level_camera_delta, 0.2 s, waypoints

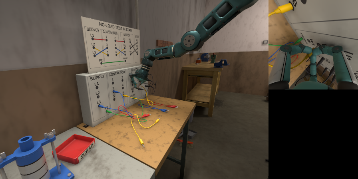R -1 221 900, -41 74 54, 11 -55 83, 7, tips 0 -13 136, 5 3 133, -13 8 137. Base. Camera 381, -1 27 96, 100 4 0

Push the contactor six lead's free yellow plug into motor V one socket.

R500501500500500500493t500503497i500501501m506496496
